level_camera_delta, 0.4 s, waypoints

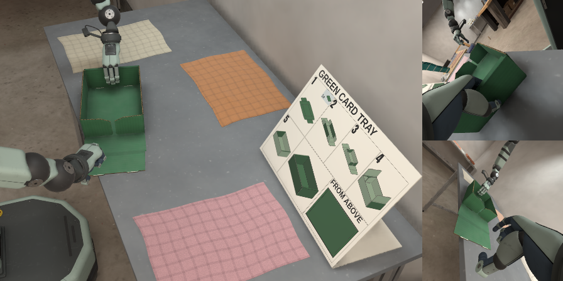R -277 895 858, 10 94 34, 27 -35 90, 35, tips 13 8 94, 13 75 100, 5 37 63, -9 34 56. L -311 954 1320, 0 100 -3, -11 3 99, 8, tips 12 -36 102, 17 -56 104, 3 -56 104, -10 -55 102. Base. Camera 982, 1 68 73, 100 -2 0

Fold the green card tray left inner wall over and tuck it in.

R483509515502498500491t500506497i500492492m500500500r500499501 L500492499500500500533t500522502i500485501m500486501r500488500 B500500500
